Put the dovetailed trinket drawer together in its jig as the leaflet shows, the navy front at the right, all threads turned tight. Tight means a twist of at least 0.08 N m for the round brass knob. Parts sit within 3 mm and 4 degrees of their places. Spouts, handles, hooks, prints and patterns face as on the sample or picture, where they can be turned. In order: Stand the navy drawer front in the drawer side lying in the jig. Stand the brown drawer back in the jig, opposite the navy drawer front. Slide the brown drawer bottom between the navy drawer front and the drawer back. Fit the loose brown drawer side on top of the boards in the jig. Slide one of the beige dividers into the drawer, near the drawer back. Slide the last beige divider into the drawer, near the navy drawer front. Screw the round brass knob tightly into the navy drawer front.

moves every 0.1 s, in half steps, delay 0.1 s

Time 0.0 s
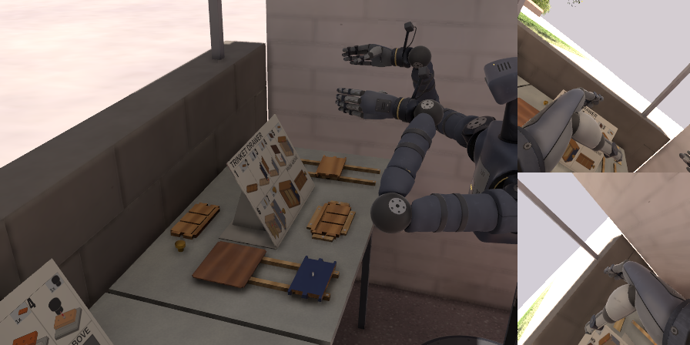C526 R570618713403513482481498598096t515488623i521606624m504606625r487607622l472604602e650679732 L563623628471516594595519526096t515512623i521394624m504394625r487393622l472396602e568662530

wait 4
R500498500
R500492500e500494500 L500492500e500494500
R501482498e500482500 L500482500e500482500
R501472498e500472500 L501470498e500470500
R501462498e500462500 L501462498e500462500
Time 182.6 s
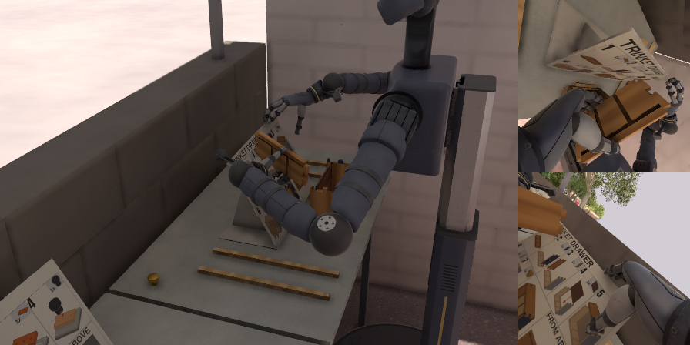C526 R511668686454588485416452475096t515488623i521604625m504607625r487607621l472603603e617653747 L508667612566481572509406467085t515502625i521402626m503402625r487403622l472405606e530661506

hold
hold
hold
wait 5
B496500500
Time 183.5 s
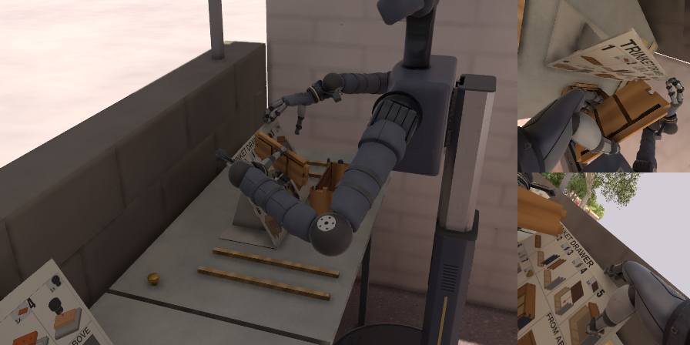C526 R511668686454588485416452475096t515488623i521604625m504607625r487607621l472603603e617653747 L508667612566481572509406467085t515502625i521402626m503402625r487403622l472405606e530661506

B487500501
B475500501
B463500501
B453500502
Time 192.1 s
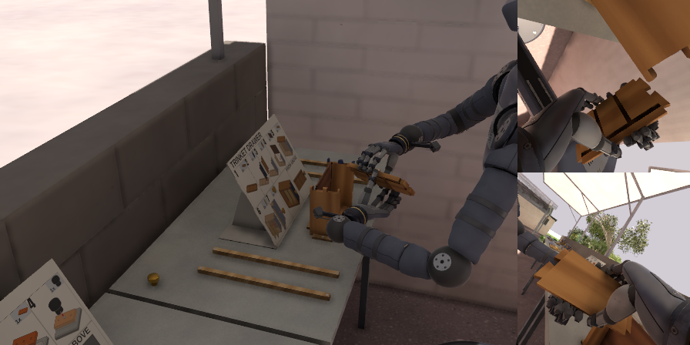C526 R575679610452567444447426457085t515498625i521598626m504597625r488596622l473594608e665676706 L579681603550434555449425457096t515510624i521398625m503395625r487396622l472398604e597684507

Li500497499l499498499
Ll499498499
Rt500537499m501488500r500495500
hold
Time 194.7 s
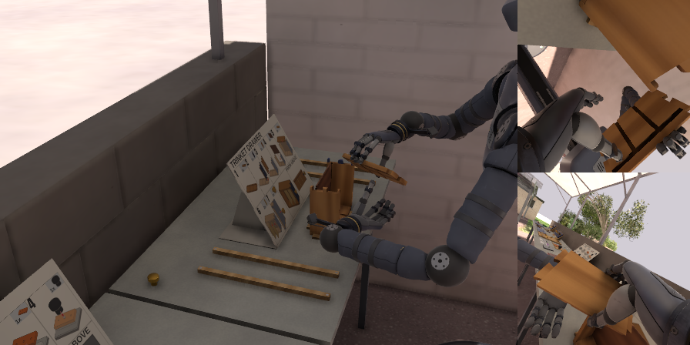C526 R571672615454575453432436464085t515497625i521597626m504597625r487596621l473594608e662679702 L575688599558438553458421454096t515512623i521394624m504394625r487393622l472395602e596684508

R483482520504520485500 L515500516508500536500
R482490517505518484500 L514500518508500536500
R481496516505518484500 L515500516506498535500
R481502518505520484500 L515500516506498535500
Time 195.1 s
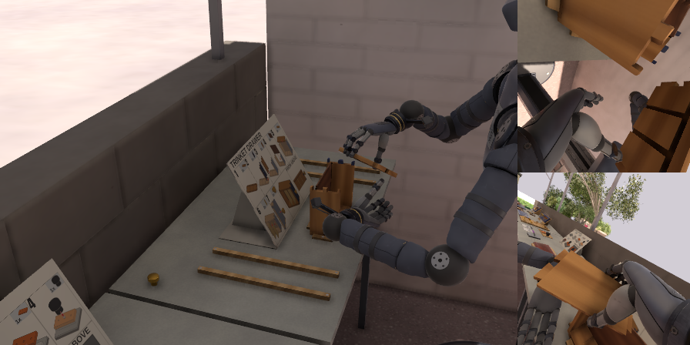C526 R567669619457582462420446473085t514497625i521597626m504597625r487596621l473594608e656680698 L579689603573453550481416449096t515512623i521394624m504394625r487393622l472395602e596684508

R482506517505520484500 L515500516508500536500
R482508517505518484500t501536499m500488500r501493501 L515500516508500536500
R481510518505518484500 L516500515506498535500
R481512518506518485500 L518500516506498535500
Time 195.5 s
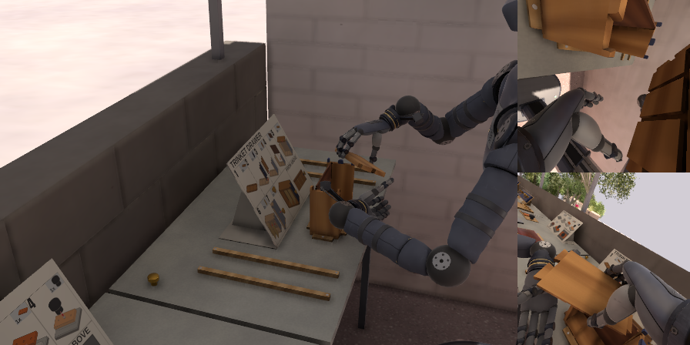C526 R563671624464588471411458484085t515497625i521597626m504597625r487596621l473594608e649680695 L583689606583472549505417444096t515512623i521394624m504394625r487393622l472395602e596684507

R482512517506518485500 L518498516508500536500
R482510517505520484500 L516498515509500534500
R481510518505520484500 L516500515508500533500
R480510517505518484500 L518500516506498535500
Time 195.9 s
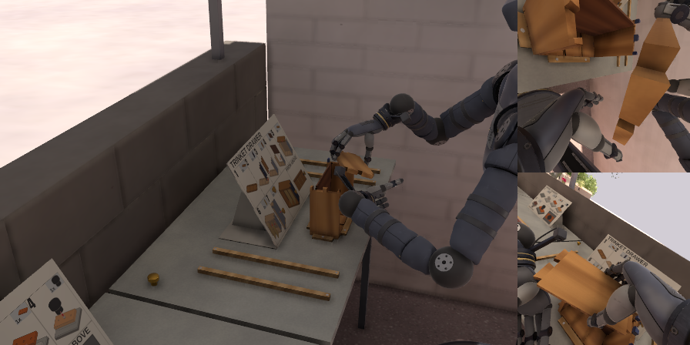C526 R559674628471593479405470496085t515497625i521597626m504597625r488596622l473594608e643679691 L587690610587492548527425439096t515512623i521394624m504394625r487393622l472395602e597684505

R481510516505518484500 L518500516508498536500
R482510517505518484500 L518500516508500536500
R481512518505518484500 L518498516506500535500
R481512518505520484500 L519498514506498535500
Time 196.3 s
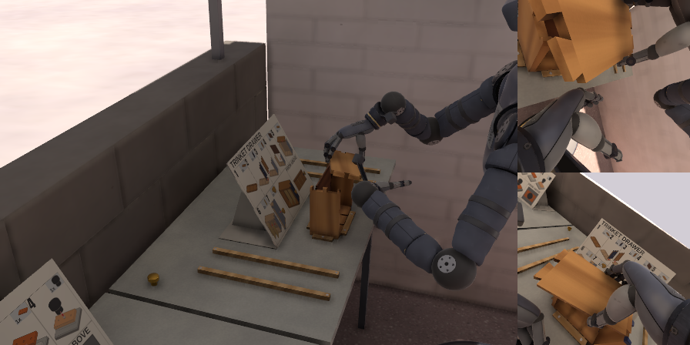C526 R555677633483598487402484511085t515497625i521597626m504597625r488596622l473594608e635677687 L591691614586516549548441435096t515512623i521394624m504394625r487393622l472395602e599684504

R480510517504520485500 L521500516509500534500
R480510517504518485500 L521500516509500534500
R481510518505518484500 L521500516508498536500
R482510517506518485500 L519500514508498533500
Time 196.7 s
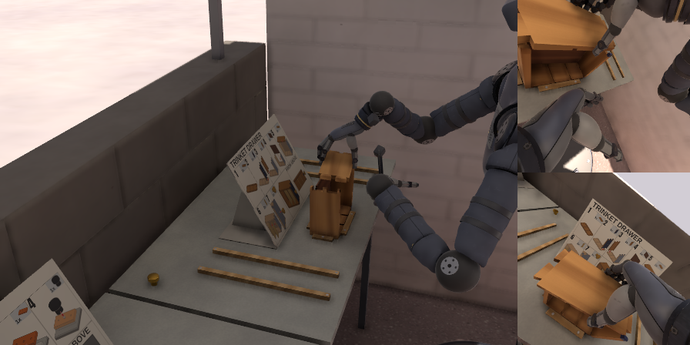C526 R551680637494599491403496525085t515497625i521597626m504597625r488596622l473594608e629674683 L595692617578536551562461432096t515512623i521394624m504394625r487393622l472395602e601685503

R488506513504512491500 L514500511505500524500
R492504507502506494500 L508500506503500512500
L503498502501500506500
hold
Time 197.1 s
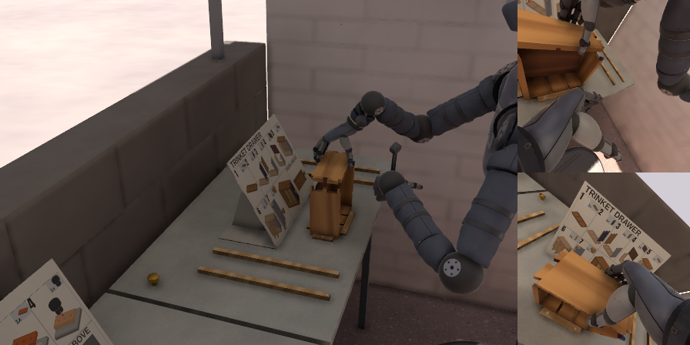C526 R549682639499600494405501531085t515497625i521597626m504597625r488596622l473594608e626672682 L597692619573544552566471431096t515512623i521394624m504394625r487393622l472395602e603685502

L500500500
hold
Rl499500500
Ri500487502
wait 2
Rl500503499
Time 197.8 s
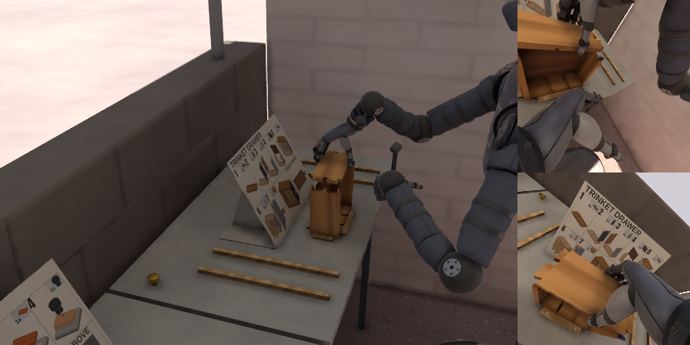C526 R549682639499600494405501531085t515498625i521598626m504597625r488596622l472592608e626672681 L597692619573544552567471431096t515512623i521394624m504394625r487393622l472395602e602685503

Rl500504498
hold
hold
hold
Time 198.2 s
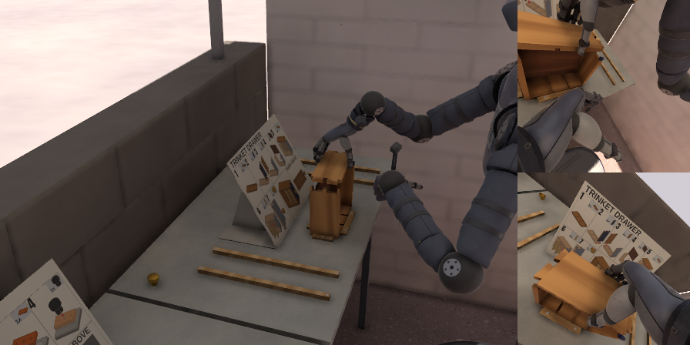C526 R549682639499600494405501531085t515498625i521598626m504597625r488596622l473593608e626672681 L597692619573544552567471431096t515512623i521394624m504394625r487393622l472395602e602685503

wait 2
Li501500500r500508501l500502501
Li502500500m501500500r500538496l502520507
Li503500500m502500500r502563471l506552499
Lr503555450l507563472
Lr502528451l504542454
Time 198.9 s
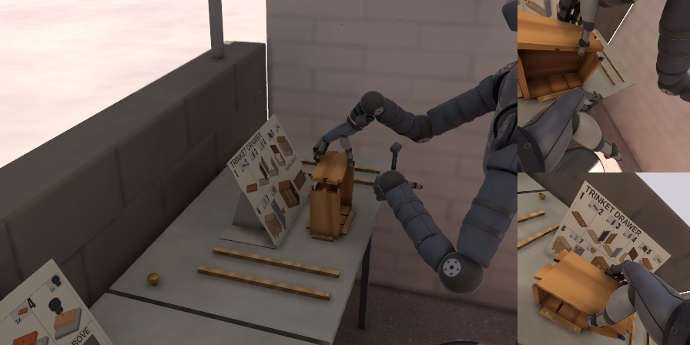C526 R549682639499600494405501531085t515498625i521598626m504597625r488596622l473593608e626672681 L597692619573544552567471431096t515512623i523394624m505394625r487432616l474418609e602685503

Lr501505472l502515461
Ll500499482
Lr500499497l501500494
Lr500500498l500499497
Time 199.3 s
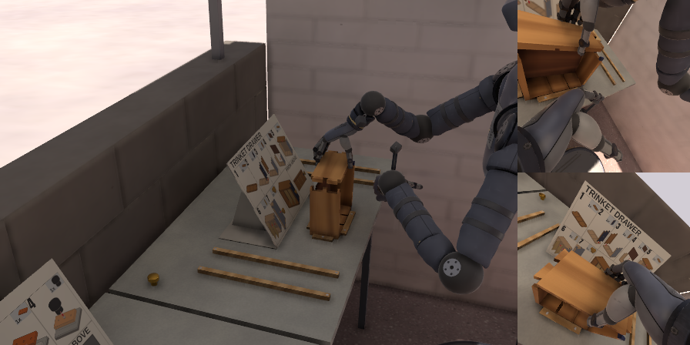C526 R549682639499600494405501531085t515498625i521598626m504597625r488596622l473593608e626672681 L597692619573544552567471431096t515512623i524394624m506394625r490460568l478461563e602685503

Ll501500498
hold
R502494504499502502500 L498498503499502504500t500490501i500510501m500506500
R509484514498502503500 L492496511498510516500t500484501i500516501m500512500
R516476525495504504500 L488494519497516528500t500485501i500514501m500512500
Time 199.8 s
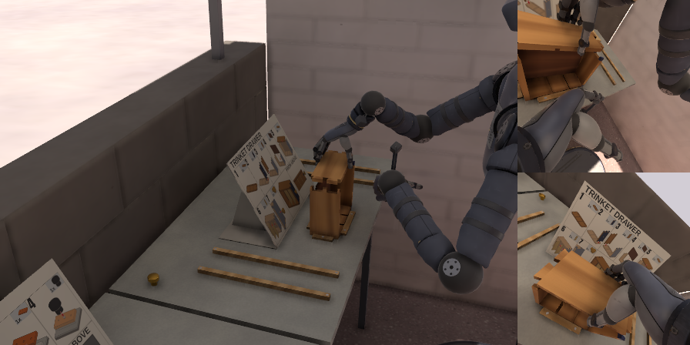C526 R549681640498600493405500532085t515498625i521598626m504597625r488596622l473593608e627672683 L596692619573546551566473430093t515507624i524400625m506397625r490460566l479461560e600685504

R518474529495504504500 L488492523496518532500t500488500i500512500m500512500
R520472527496504505500 L488492523498518533500t500487500i500512500m500512500
R519472524496504505500 L487492520498518533500t500486500i500511500m500512500
R518472526495502504500e514492525 L487492520496518532500t500488500i500512500m500512500
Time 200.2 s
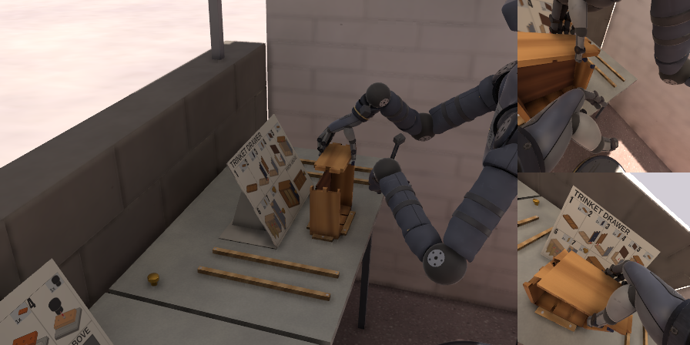C526 R552676645495599491406498534085t515498625i521598626m504597625r488596622l473593608e629672686 L594691624567562541562485423064t515492624i524415625m506411625r490460566l479461560e595684510

R518472526495502504500 L488492523496518532500t500490500i500511500m500512500
R517470528495504504500 L488492523498518533500t500497500i500505500m500512500
R520472527495504504500 L489492522498518533500t500498500i500504500m500505500
R518472526496504505500 L488494519497518530500t500501500i500501500
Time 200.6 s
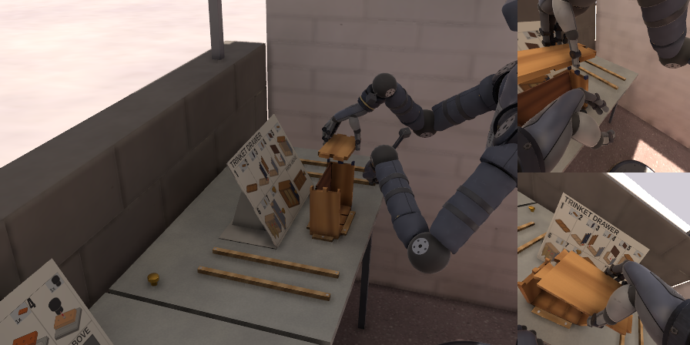C526 R556669651491599487407496537085t515498625i521598626m504597625r488596622l473593608e632671691 L590690628554578531553497415037t515479625i524428625m506426625r490460566l479461560e587681518

R518472526496504505500 L487494520497518530500t500492499i500506499m500502499r500500499l500500499
R518472526495504504500 L489494522498518533500t500497500i500501500m500502500r500500501
R518472526495504504500 L490492523498518533500t500490498i499505499m500505499r500500499
R518472526496502505500 L489494522496518532500t500502500i500498500m500501500r500499500
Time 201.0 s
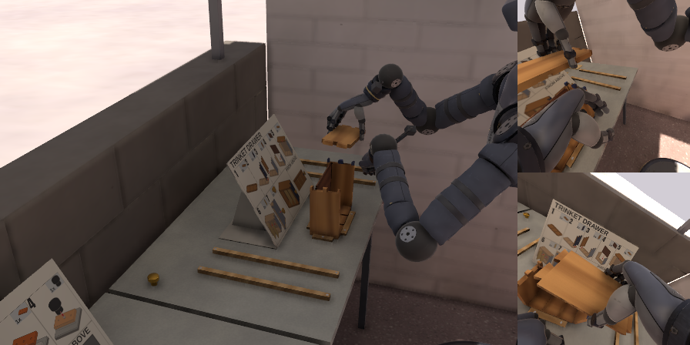C526 R560663656487598484408495540085t515498625i521598626m504597625r488596622l473594608e635670695 L587689632537590523539507408029t515475624i524432625m506429625r490460565l479461559e582678524

R517472528496502505500 L488494519496518532500r500500501
R518472526495504504500 L488494519498518533500r500500501
R518472526495504504500e517478530 L490494520499518532500l500500501
R518472526496504505500e523468542 L490496520497518530500
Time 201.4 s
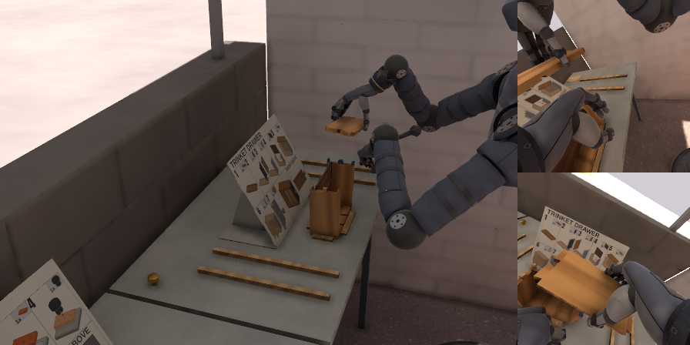C526 R564657662483597481410493542085t515498625i521598626m504597625r488596622l473594607e638669698 L583688637516597516523513404030t515476624i524430625m506431625r490460566l479461559e577674531

R520472527496504505500e526468542 L490496520496518532500
R518472526495504504500e526468539 L490494520498518533500
R518470526495504504500 L490496520498518533500
R516474522495502504500 L490496520496518532500
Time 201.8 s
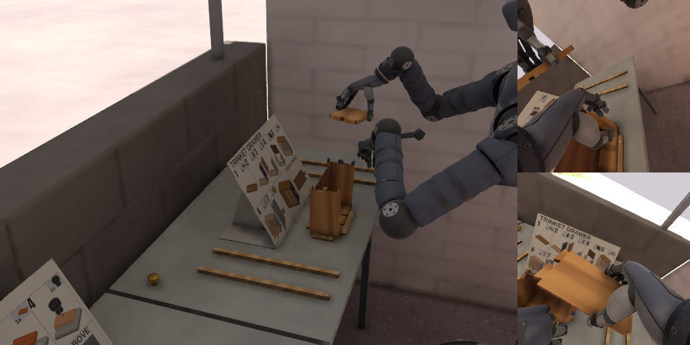C526 R568651668480596479411491545085t515498625i521598626m504597625r488596622l473594607e644662707 L580688641493599514506514401031t515477624i524430625m506431625r490460566l478461560e574670536

R511482516 L488496519497518530500
R506492509 L488498519499518532500
R502496504500502500500 L490498517498518533500
R500498500 L490496517496518532500
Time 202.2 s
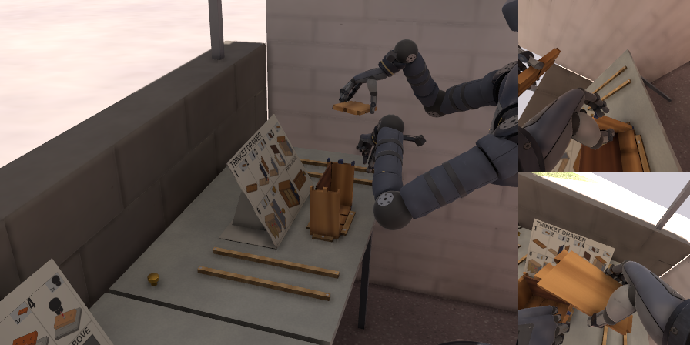C526 R570647672478595477412491546085t515498625i521598626m504597625r488596622l473594607e647661710 L576687646468594514487511401031t515477624i524430625m506431625r490460566l478461560e571665542

L488496519497518530500
L488498519499518532500
L488500519498518533500
L485506516497516528500
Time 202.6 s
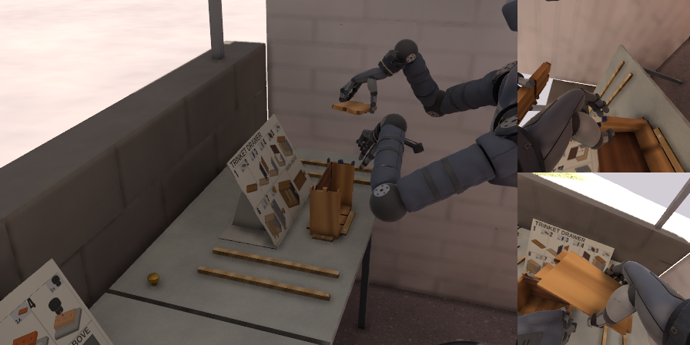C526 R570647672478595477412491547085t515498625i521598626m504597625r488596622l473594607e646660710 L573686650451585518473504404031t515477624i524430625m506431625r490460566l478461560e570663544

L479518514500510517500
L476528509500504507500
L478528506
L480526507
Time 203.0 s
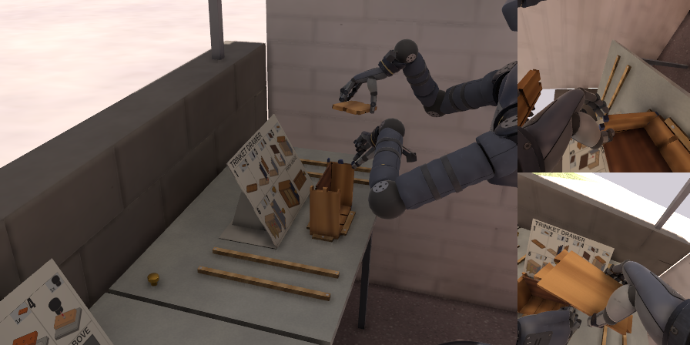C526 R570647672478595477412491547085t515498625i521598626m504597625r488596622l473595607e646660710 L568690654440577521465498406031t515477624i524430625m506430625r490460566l478461560e569663545

L481526506
L484522505
hold
hold
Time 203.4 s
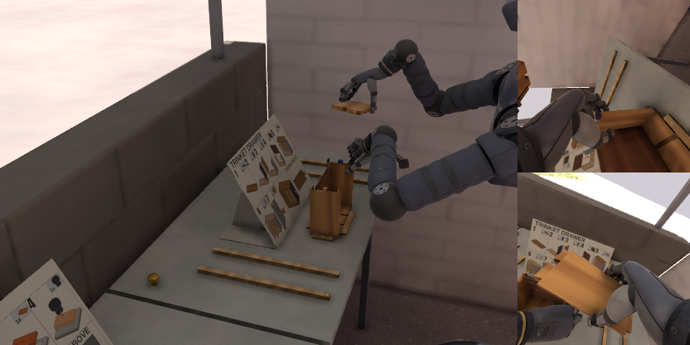C526 R570647672478595477412491547085t515498625i521598626m504597625r488596622l473595607e646660710 L564695655440578521465498406031t515477624i524430625m506430625r490460566l478461560e570664545

hold
L500500500
Lt500499500m500501500
Lt500495500i500504500m500504500
hold
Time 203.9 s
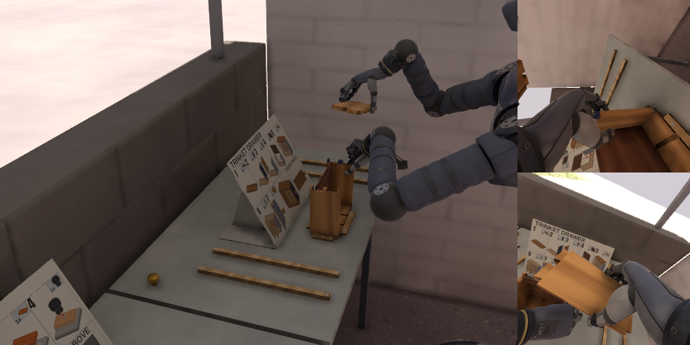C526 R570647672478595477412491547085t515498625i521598626m504597625r488596622l473595607e646660710 L564695655440578521465498406031t515476624i524430625m506431625r490460566l478461560e570664545

Li500504500m500499500
Lt500497500i500504500
Lt500497500i500499500
Lt500497500i500499500
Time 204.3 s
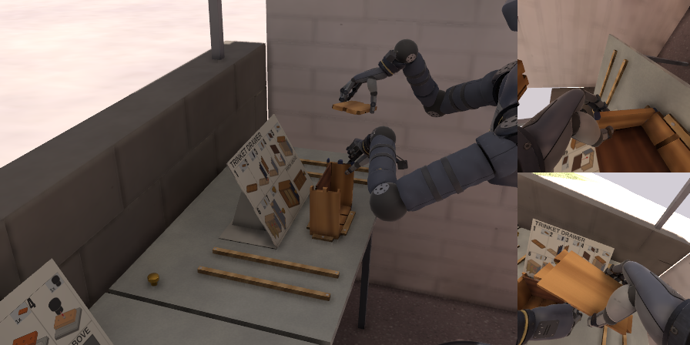C526 R570647672478595477412491547085t515498625i521598626m504597625r488596622l473595607e646660710 L564695655440578521465499406024t515471624i524434625m506431625r490460566l478461560e570664545

Lt500497500
Lt500497500
Lt499497500
Lt499497500
Lt500497500
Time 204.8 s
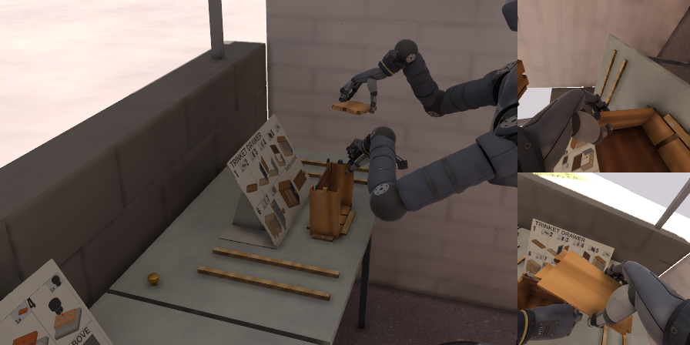C526 R570647672478595477412491547085t515498625i521598626m504597625r488596622l473595607e646660710 L564695655440578521465498406020t515466624i524433625m506430625r490460566l478461560e570664545

Lt500497500
Lt500497500
Lt500497500
Lt500497500
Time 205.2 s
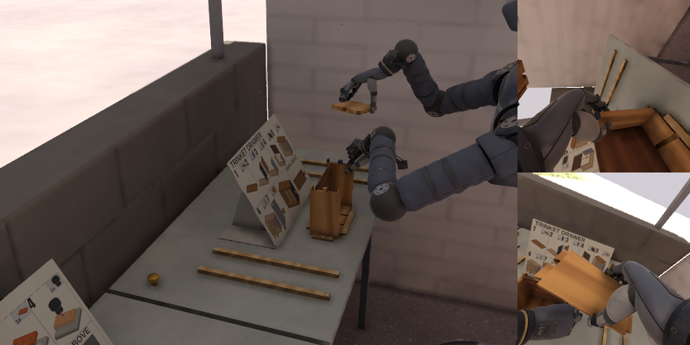C526 R570647672478595477412491547085t515498625i521598626m504597625r488596622l473595607e646660710 L564695655440578521465498406017t515463624i524433625m506430625r490460566l478461560e570664545

Lt500497500
Lt500497500
Lt500497500
Lt500497500
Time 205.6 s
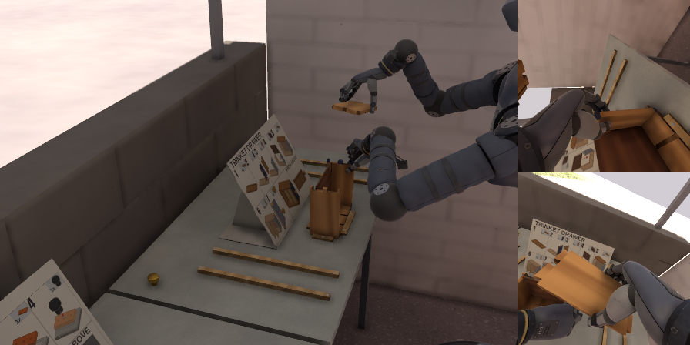C526 R570647672478595477412491547085t515498625i521598626m504597625r488596622l473595607e646660710 L564695655440578521465498406013t515460624i524433625m506430625r490460566l478461560e570664545

Lt500499499i500502500m500501500
Lt501493497i499505499m500505499r500500498l501500498
Lt501487494i499508498m500508498r500500497l501500497
Lt501485494i499509498m500508498
Lt501487495m500506498r500500497l501500497
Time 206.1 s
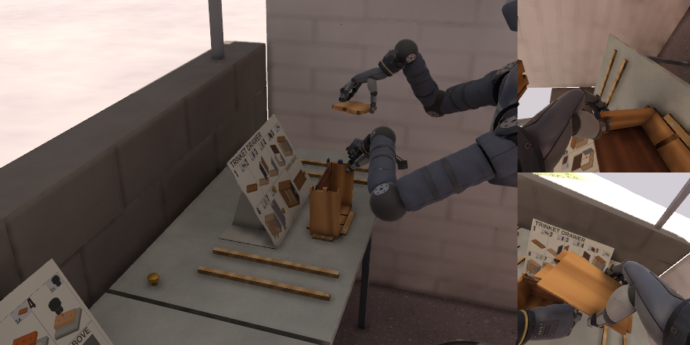C526 R570647672478595477412491547085t515498625i521598626m504597625r488596622l473595607e646660710 L564695655440578521465498406007t515456623i524434625m506433624r490460564l479461557e570664545

Lr500500497
Ll501500498
Lr500500497l500500498
hold
Lr500499497l500500498
hold
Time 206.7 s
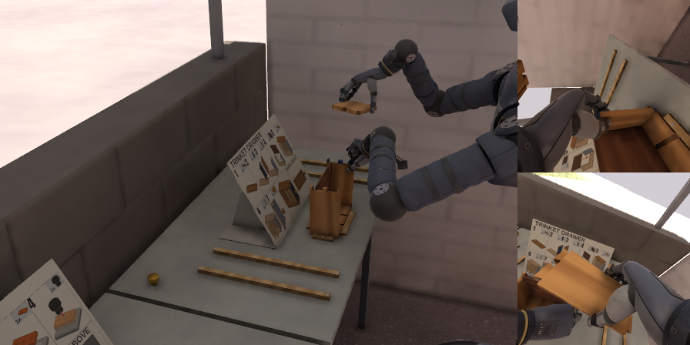C526 R570647672478595477412491547085t515498625i521598626m504597625r488596622l473595607e646660710 L564695655440578521465499406007t515457623i524435625m506434625r490460560l479461554e570664545

Lr500499498l500499498
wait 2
L499498492506500499500r499499499l500499499
L497498488510500497500
L495500486510500497500
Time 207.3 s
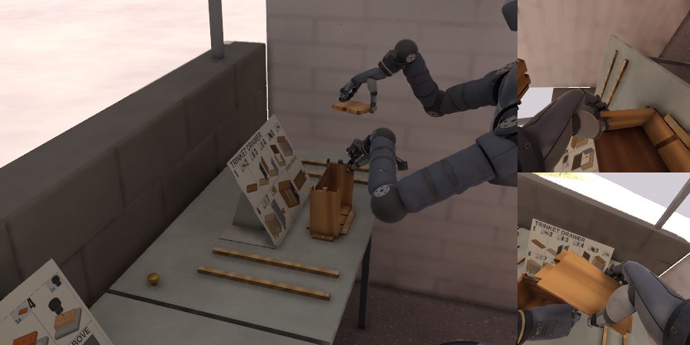C526 R570647672478595477412491547085t515498625i521598626m504597625r488596622l473595607e646660710 L564695655441577523465501406007t515456623i524435625m506434625r490459557l478459552e570664544

L497500488507500498500r500499499l500499499
hold
hold
L500498500500500500500
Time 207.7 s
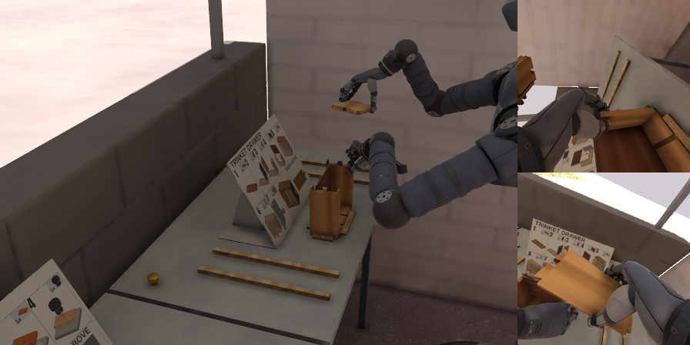C526 R570647672478595477412491547085t515498625i521598626m504597625r488596622l473595607e646660710 L563695653442577526465506406007t515457623i524435625m506434625r490458556l478458551e571666540

hold
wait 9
L500498497
L500498497503500500500
hold
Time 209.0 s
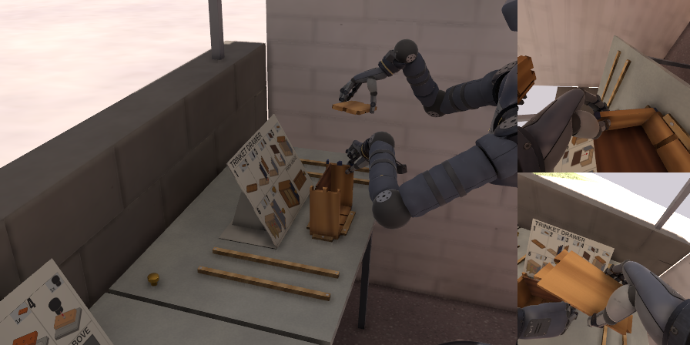C526 R570647672478595477412491547085t515498625i521598626m504597625r488596622l473595607e646660710 L563695653442577526465506406007t515456623i524435625m506433625r490458556l478458551e571665540

L501498498500500500500
hold
hold
hold
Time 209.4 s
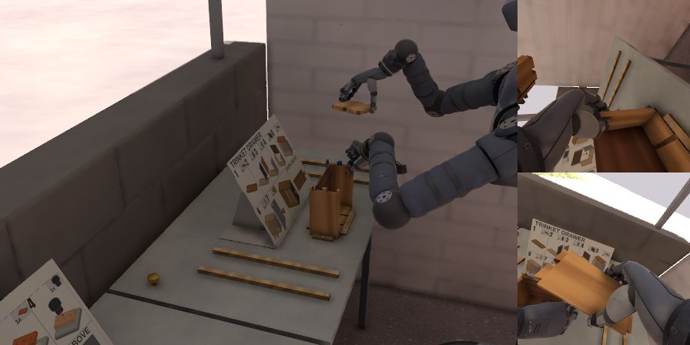C526 R570647672478595477412491547085t515498625i521598626m504597625r488596622l473595607e646660710 L563695653442577527465506407008t515457623i524434625m506433624r490458556l478458551e571666539

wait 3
Lt501491497i499506498m500504498
Lt500497499i500502499m500502499
Lt500501500i500499500m500499500
Lt500502500i500498500m500498500
Lt500503500i500497500m500497500
Lt500504500i500496500m500496500
Lt500512500i500496500m500496500r500500503l501502504
Lt500512501i500499500m500499501r500501504l500501503
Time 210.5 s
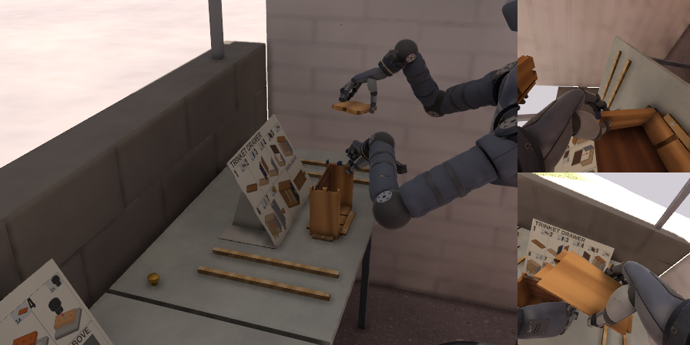C526 R570647672478595477412491547085t515498625i521598626m504597625r488596622l473595607e646660710 L563695653442577527465506407015t515460624i524431625m506430625r490458556l478458551e571666539

Lt500510501i500503500m500502501r500502507l501502506
Lm500505500r500500504l500501503
Lt500503500m500504500r500500504l500500502
Lr500500502l500500502
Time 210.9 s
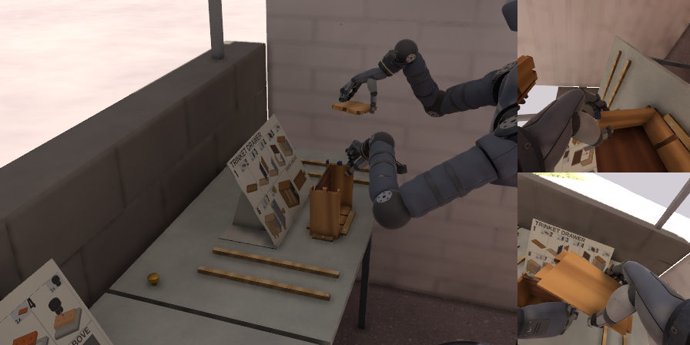C526 R570647672478595477412491547085t515498625i521598626m504597625r488596622l473595607e646661710 L563695653442577527465506406026t515472624i524432625m506430625r490459562l478460556e571666539

Lr500500502
Lr500500502
Lm500501500l501500502
Lr500501501
Lm500502499r500501501
L504496498
L513482492
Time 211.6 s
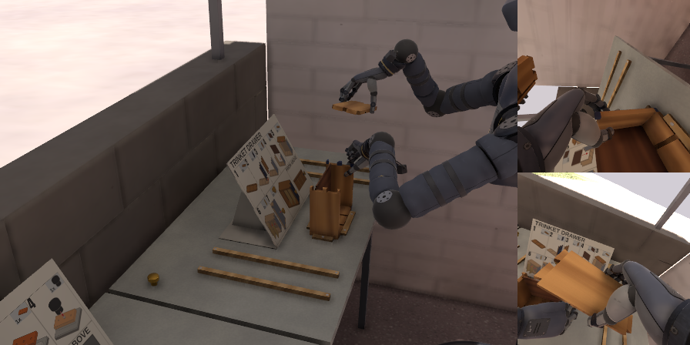C526 R570647672478595477412491547085t515498625i521598626m504597625r488596622l473595607e646661710 L563695653442577527465506407026t515474624i524432625m507432625r490460566l479460559e571666539

L524466485e492486494
L526456479504496498500
L516456472506492495500
L495464464512484491500
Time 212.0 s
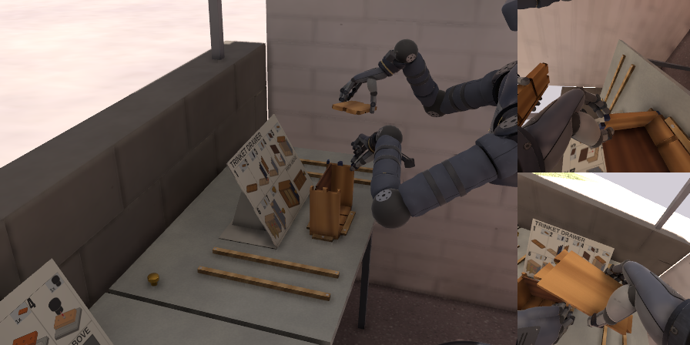C526 R570647672478595477412491547085t515498625i521598626m504597625r488596622l473595607e646660710 L567687649443577527467509406026t515474624i524432625m506433625r490460566l479460559e570664538

L472472457517478488500m500500501
L465478454519474484500m500499501
L465478454519474484500
L465476454519474484500
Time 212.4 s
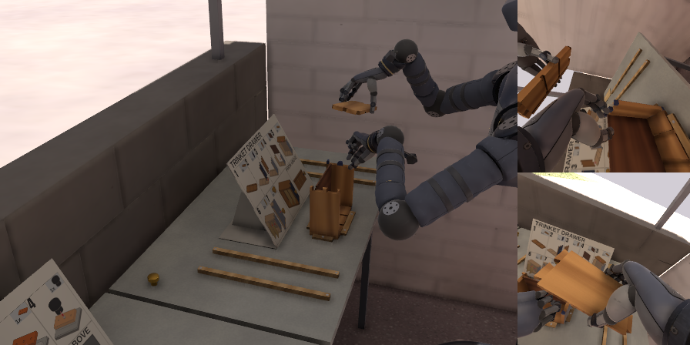C526 R570647672478595477412491547085t515498625i521598626m504597625r488596622l473595607e646661710 L561681638447580528488525404026t515474624i524432625m506433626r490460566l479460559e573667525

L465476456519474484500
L465478456519474484500
L465478454519474484500
L465476454521474486500
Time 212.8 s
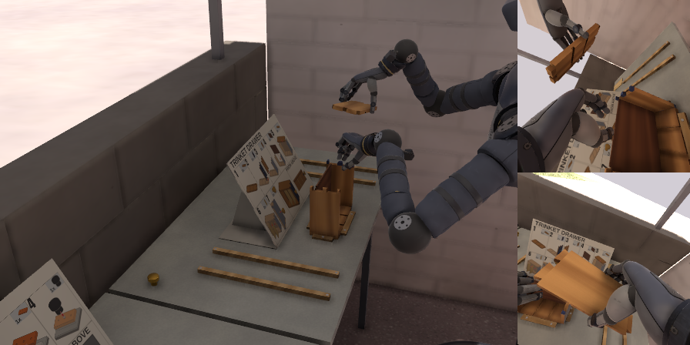C526 R570647672478595477412491547085t515498625i521598626m504597625r488596622l473595607e646661710 L553676628451582530511539409026t515474624i524432625m506433626r490460566l479460559e577669515

L465476454521474486500
L465478454519474484500
L466482455518474486500
L470494453518474486500
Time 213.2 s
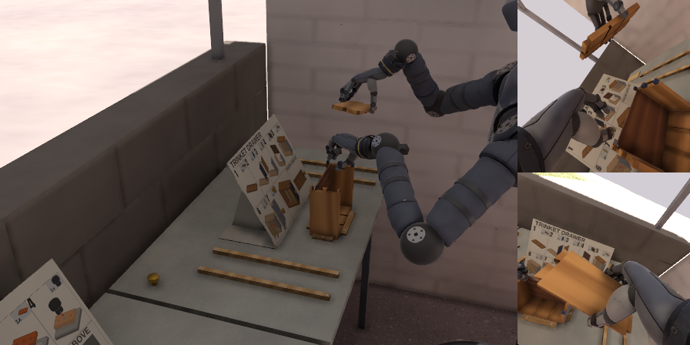C526 R570647672478595477412491547085t515498625i521598626m504597625r488596622l473595607e646661710 L546671619455583533531549419026t515474624i524432625m506433626r490460566l479460559e581670509

L477508450518474483500e529510464
L484528448516472485500
L490548447516472485500
L498566446515472484500
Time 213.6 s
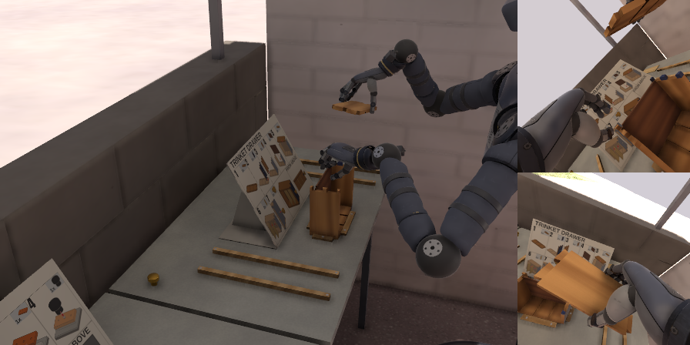C526 R570647672478595477412491547085t515498625i521598626m504597625r488596622l473595607e646661710 L542675608458584535553554434026t515474624i524432625m506433626r490460566l479460559e588673502

L502574447514472485500
L503556462510480490500
L502530481505490494500
L500512493
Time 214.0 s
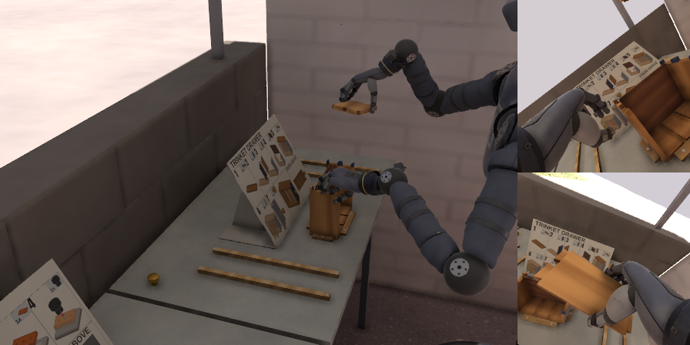C526 R570647672478595477412491547085t515498625i521598626m504597625r488596622l473595607e646661710 L542688599460584536568553450026t515474624i524432625m506433626r490460566l479460559e602680495

L498504499500498500500
L500500500
hold
hold
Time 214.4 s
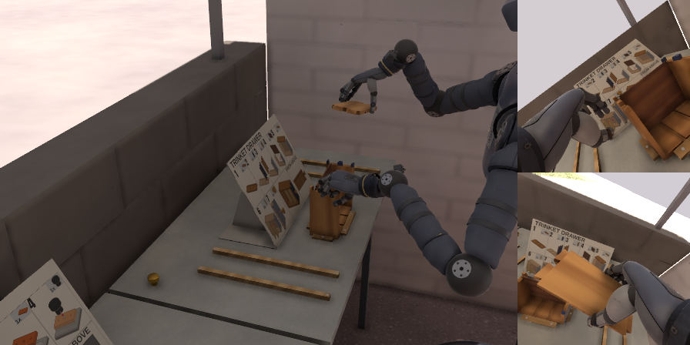C526 R570647672478595477412491547085t515498625i521598626m504597625r488596622l473595607e646661710 L542689598460585536569553451026t515474624i524432625m506433626r490460566l479460559e604681495

hold
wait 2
R485528474504496498500
R467556448508492493500
R460566437510492490500
